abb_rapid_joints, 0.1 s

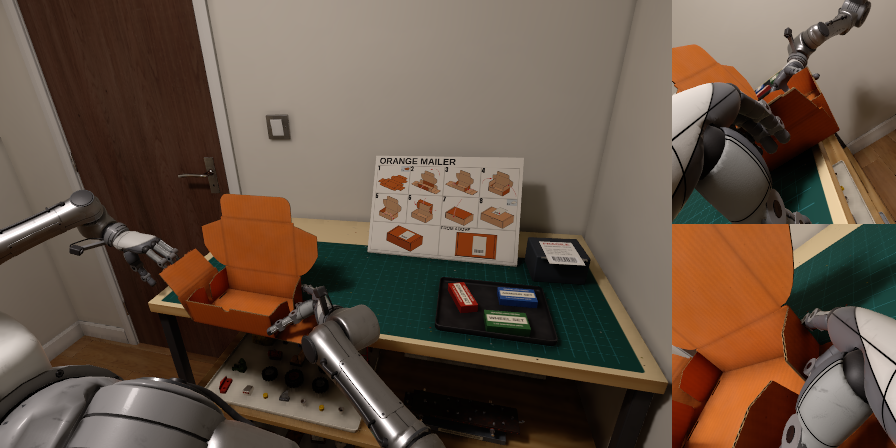R joints 22 44 -36 117 55 -31 79, 606 -74 881, -6 95 -30, 99 2 -12, 101, tips 7 -23 128, 24 146 115, 6 43 69, -11 38 110. L joints 44 63 -32 90 129 -72 -66, 617 270 921, 1 -41 -91, -1 91 -41, 71, tips 11 -7 134, 25 -95 135, 6 -94 136, -11 -96 131. Torso joints 664. Base. Camera -43 -444 1419, 86 30 -41, 29 -95 -7
T_ROB_R: MoveAbsJ [22.4,43.8,-36.3,116.7,54.9,-30.5,79.5], vmax, fine, tool0;
T_ROB_R: g_MoveTo 101.3;
T_ROB_R: Set_thumb [7.1,-23.0,127.9];
T_ROB_R: Set_index [24.1,145.7,114.6];
T_ROB_R: Set_middle [5.7,43.4,68.8];
T_ROB_R: Set_ring [-11.2,38.2,110.0];
T_ROB_L: MoveAbsJ [44.2,63.2,-32.3,89.9,128.9,-71.9,-66.2], vmax, fine, tool0;
T_ROB_L: g_MoveTo 71.3;
T_ROB_L: Set_thumb [11.5,-7.2,134.1];
T_ROB_L: Set_index [24.8,-95.3,135.0];
T_ROB_L: Set_middle [6.2,-94.1,135.5];
T_ROB_L: Set_ring [-11.1,-95.6,131.3];
Set_torso [663.9];
Set_base [0.0,0.0,0.0];

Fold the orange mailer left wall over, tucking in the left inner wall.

T_ROB_R: MoveAbsJ [21.8,43.1,-36.5,116.0,55.4,-30.2,79.7], vmax, fine, tool0;
T_ROB_R: g_MoveTo 86.5;
T_ROB_R: Set_thumb [7.7,-17.9,129.6];
T_ROB_R: Set_index [24.2,142.8,116.9];
T_ROB_R: Set_middle [6.3,43.0,68.5];
T_ROB_R: Set_ring [-11.0,40.5,112.0];
T_ROB_L: MoveAbsJ [45.0,62.8,-32.7,91.3,131.1,-69.5,-65.2], vmax, fine, tool0;
T_ROB_L: g_MoveTo 71.0;
T_ROB_L: Set_thumb [11.2,-7.6,134.0];
T_ROB_L: Set_index [24.8,-95.1,135.0];
T_ROB_L: Set_middle [6.2,-94.4,135.6];
T_ROB_L: Set_ring [-11.0,-95.5,131.3];
Set_torso [661.9];
Set_base [0.0,-0.2,0.0];
